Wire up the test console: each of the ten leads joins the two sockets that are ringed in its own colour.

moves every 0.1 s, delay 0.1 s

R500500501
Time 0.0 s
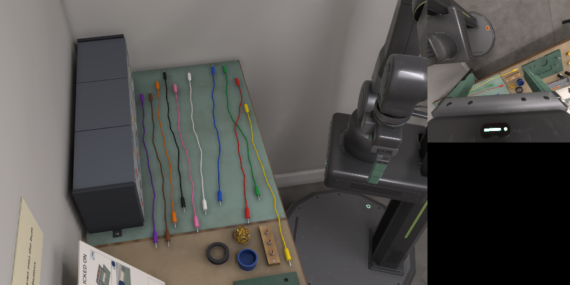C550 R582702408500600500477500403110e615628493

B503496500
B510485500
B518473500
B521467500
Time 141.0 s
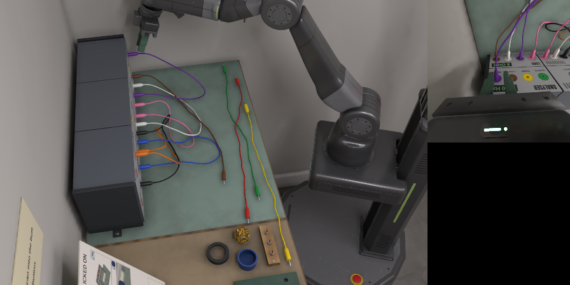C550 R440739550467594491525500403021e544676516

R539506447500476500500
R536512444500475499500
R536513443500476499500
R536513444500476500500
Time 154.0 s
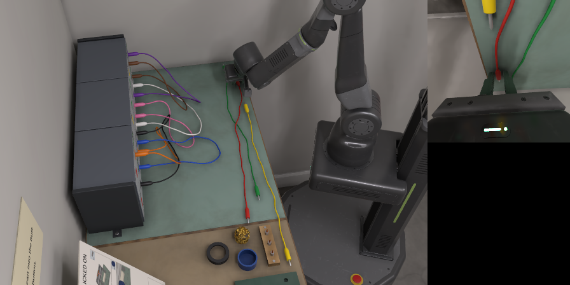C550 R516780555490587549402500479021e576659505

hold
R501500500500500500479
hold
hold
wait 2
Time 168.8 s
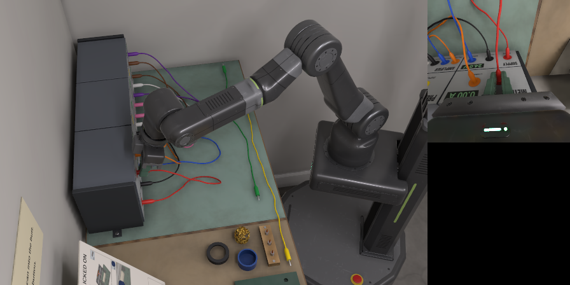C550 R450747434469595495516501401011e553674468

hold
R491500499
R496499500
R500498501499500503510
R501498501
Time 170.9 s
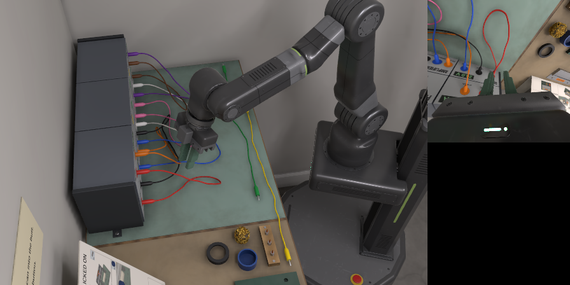C550 R480744437474594478565500424021e577660481

R540519505500473500500
R540519505500473499500
R540519505500472499500
R541520506500472500500
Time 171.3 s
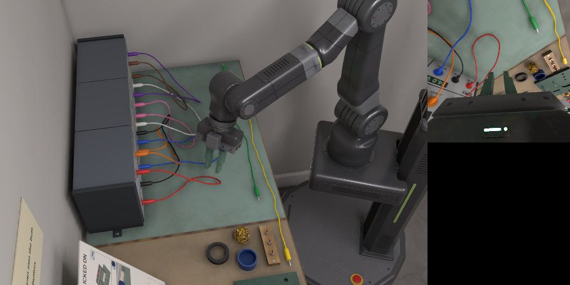C550 R500753440487594468592500461021e586657487

R542522507500473500500
R545526507500473500500
R546529507500474500500
R538526506500480500500
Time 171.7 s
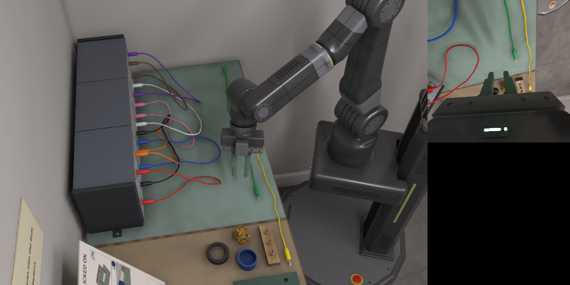C550 R519765443500594465600500500021e590656489

R527520505500486499500
R515511503500493499500
hold
hold
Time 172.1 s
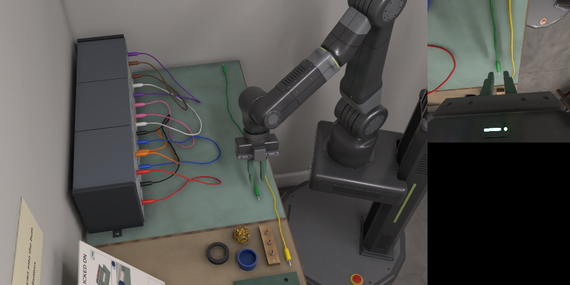C550 R526770444505594466599500513021e591656489

hold
hold
R500500500
R499501500
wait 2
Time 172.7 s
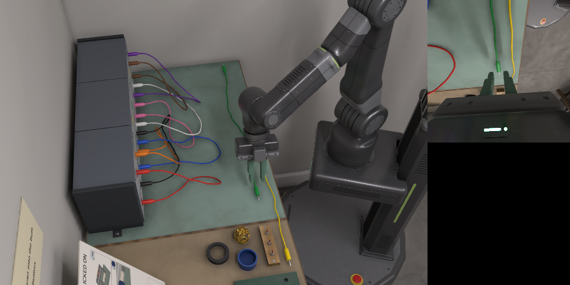C550 R526771444505594466599500513021e590656489

hold
R501508498
R501517496
R501520495
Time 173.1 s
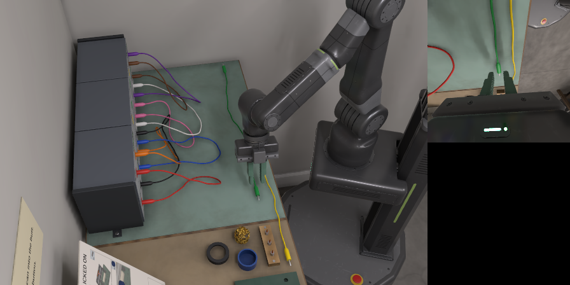C550 R526773443505594466599500513021e589656488

R501518496
R501512498
R501507500
hold
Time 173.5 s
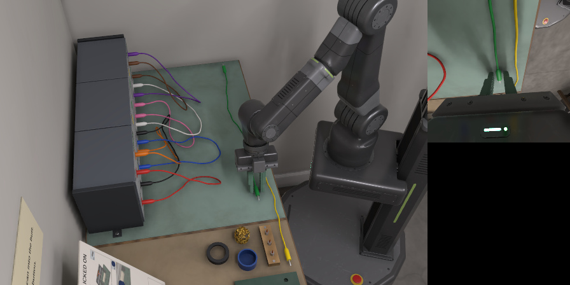C550 R526780441505594466599500513021e584658484

hold
R500500501500500500479
hold
hold
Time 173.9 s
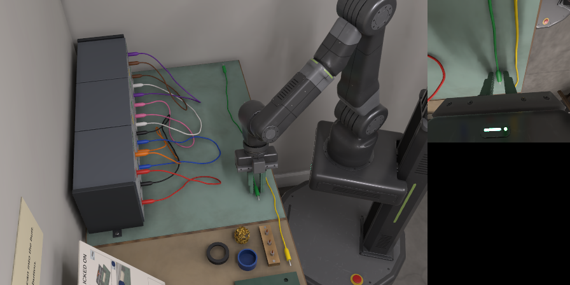C550 R526781441505594466599500513021e584658484

R501499500
hold
hold
hold
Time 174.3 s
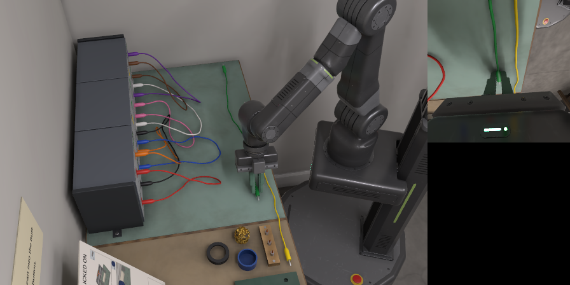C550 R526781441505594466599500513010e584658484

hold
R500486504500502500500
R498471509500505500500
R493460515500510501500
R485457520500514500500
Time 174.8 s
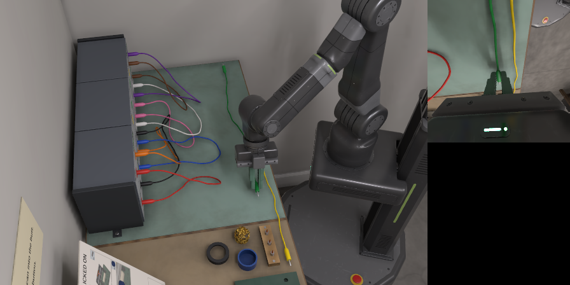C550 R525775443504594466600500510010e588656487

R473462528500519500500
R462471535500524500500
R454478539501526500500
R450482541501528500500
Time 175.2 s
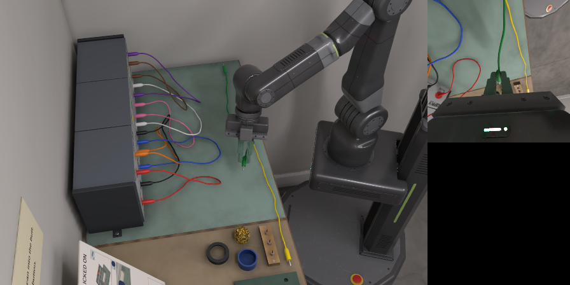C550 R514758454494594466598500482010e595655494

R449484542500529500500
R448485543500528500500
R448485543501528501500
R449486542501529501500
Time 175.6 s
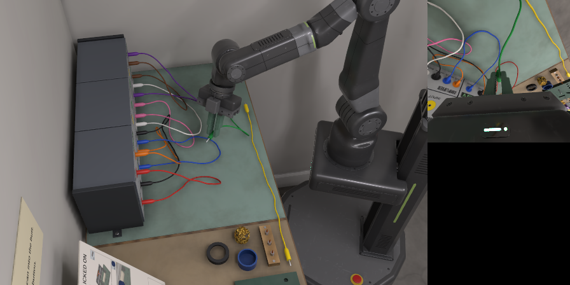C550 R492751472481594471582499443010e587656495

R450487540500528501500
R451489538500526500500
R454492533500525500500
R456495526501523501500
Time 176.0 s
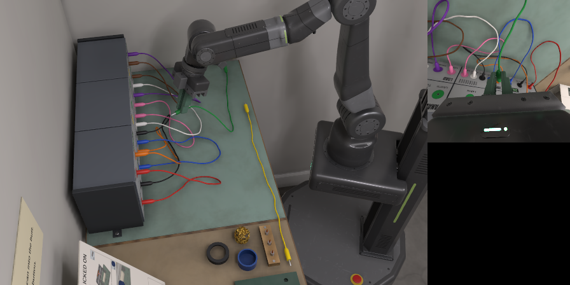C550 R467745492471594483548499412010e571660496

R459500516501520501500
R463505507500517501500
R471507501500512501500
R481506498500508500500
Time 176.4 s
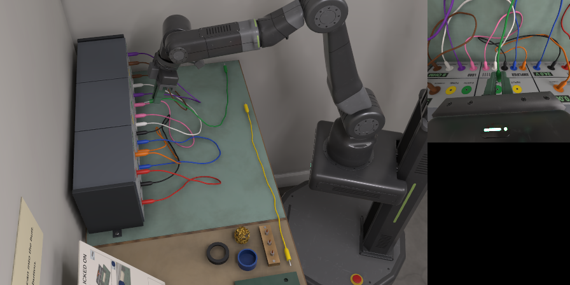C550 R452745498467594492523500403010e560665495

R491503498500504500500
hold
hold
hold
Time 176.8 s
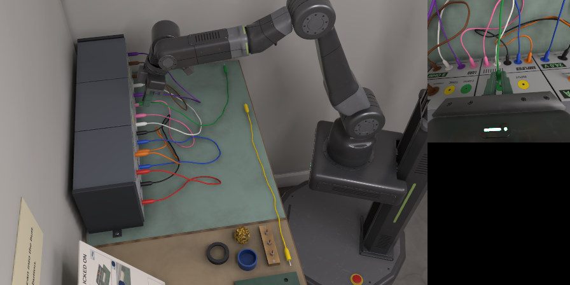C550 R446747497467594494516500401010e555668494

hold
hold
hold
R502499500
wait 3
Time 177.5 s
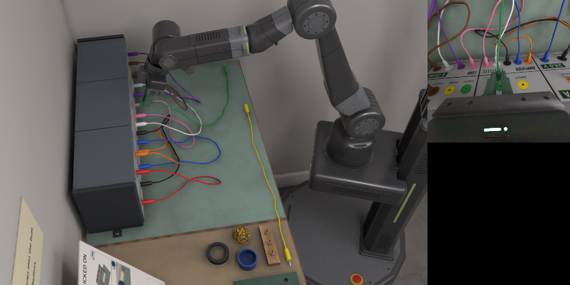C550 R446747497467594494516500401010e555667494

R498499500
R495499500
R491499499
R488499498
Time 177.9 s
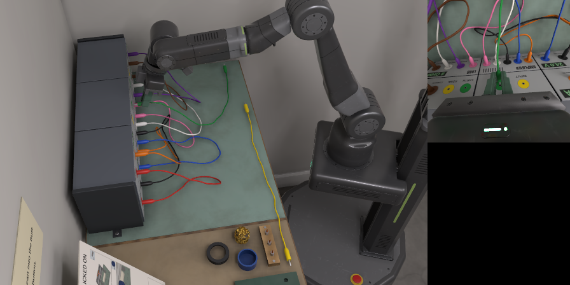C550 R445747497467594494516500401010e554668494

R480500497
R472501496
R477502497
R486501498
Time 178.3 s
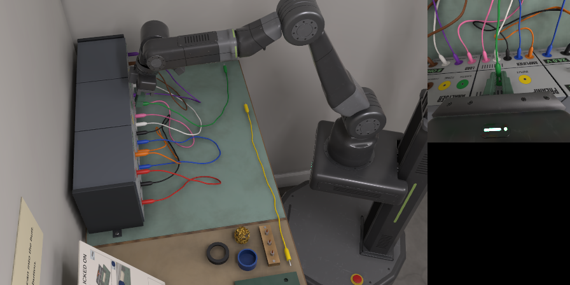C550 R439747496469595494516500401012e548672493

hold
hold
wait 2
R497500500
R500499500
